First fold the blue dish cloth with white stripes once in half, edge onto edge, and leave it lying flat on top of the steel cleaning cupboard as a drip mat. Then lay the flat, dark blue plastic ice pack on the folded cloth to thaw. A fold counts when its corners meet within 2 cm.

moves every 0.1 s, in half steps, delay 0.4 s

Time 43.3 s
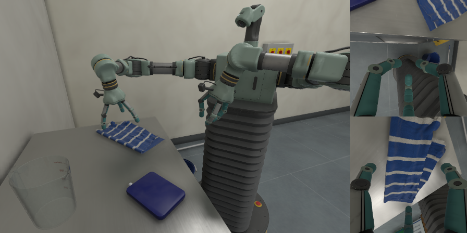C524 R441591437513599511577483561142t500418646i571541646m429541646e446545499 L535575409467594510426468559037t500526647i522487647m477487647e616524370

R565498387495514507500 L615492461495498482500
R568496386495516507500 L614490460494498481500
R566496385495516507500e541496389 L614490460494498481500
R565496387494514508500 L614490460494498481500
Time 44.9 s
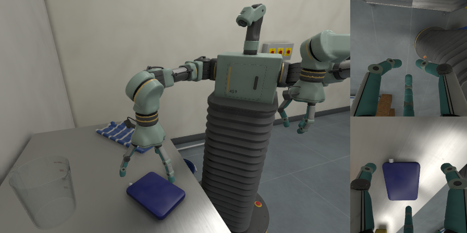C524 R482595362501600501594499534142t500418646i571541646m429541646e477545434 L598571386499600500419499558037t500526647i522487647m477487647e668515377

hold
R499498504
hold
hold
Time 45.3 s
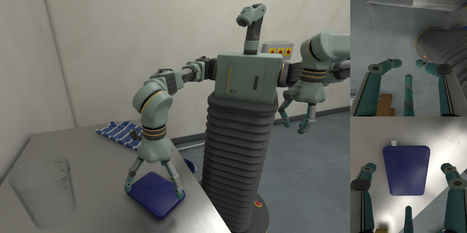C524 R486599354500600500594500534142t500418646i571541646m429541646e489546425 L598571386499600500418500558037t500526647i522487647m477487647e668514377

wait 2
L497498505
R497498508
L495498504
hold
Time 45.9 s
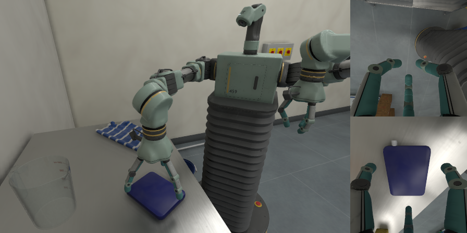C524 R486599354500600500594500534142t500418646i571541646m429541646e489546425 L598571386499600500418500558037t500526647i522487647m477487647e668514377

L498498503
hold
hold
R495492518500498500500t500506500i494497500m506497500 L487500508502500501500t500495500i495503500m504502500
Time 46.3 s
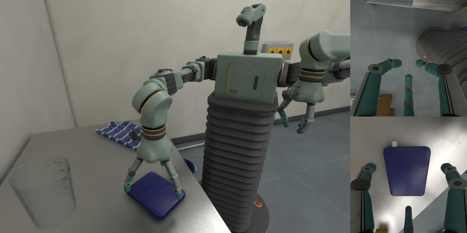C524 R486599354500600500594500534142t500418646i571541646m429541646e489546425 L598571386500600500418500558037t500526647i522487647m477487647e668514376

R485486531500496500500t500512500i489494500m511494500 L471502514502498504500
R472476554500494500500t500511500i489494500m510494500 L444504524504498508500t500495500i495503500m504502500
R461472573500490500500t500509500i490494500m510494500 L424506532506496512500t500495500i495503500m504503500
R450470589500488500500t500506500i490494500m510494500 L406508539510496514500t500495500i495503500m504503500
R445472599500486500500t500505500i490494500m510494500 L397510542510496517500t500495500i495503500m504503500
